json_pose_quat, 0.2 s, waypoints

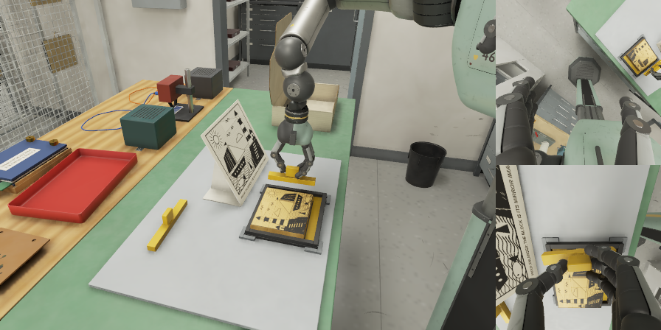R 302 -390 98, 1 0 -100, -82 58 -1, 32, tips 0 -24 145, 23 18 145, 0 25 147, -23 18 145. L 311 125 523, 0 0 -100, 0 -100 0, 126, tips 0 76 145, 23 -74 147, 0 -74 147, -23 -74 147. Base. Camera 728 335 611, -32 -79 -52, -92 38 -1
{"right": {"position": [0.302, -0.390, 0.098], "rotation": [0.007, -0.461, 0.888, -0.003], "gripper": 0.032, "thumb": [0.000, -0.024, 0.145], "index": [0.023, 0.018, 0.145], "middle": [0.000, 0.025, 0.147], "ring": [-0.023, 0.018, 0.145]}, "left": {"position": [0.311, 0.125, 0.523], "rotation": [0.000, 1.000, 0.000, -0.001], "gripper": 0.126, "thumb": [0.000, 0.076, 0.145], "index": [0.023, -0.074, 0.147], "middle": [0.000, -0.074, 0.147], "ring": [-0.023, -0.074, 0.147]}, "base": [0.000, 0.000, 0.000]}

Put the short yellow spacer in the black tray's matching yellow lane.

{"right": {"position": [0.289, -0.395, 0.087], "rotation": [0.003, -0.433, 0.901, 0.002], "gripper": 0.017, "thumb": [0.000, -0.018, 0.143], "middle": [0.000, 0.017, 0.145]}, "left": {"position": [0.311, 0.126, 0.523], "rotation": [0.000, 1.000, 0.001, -0.001]}}
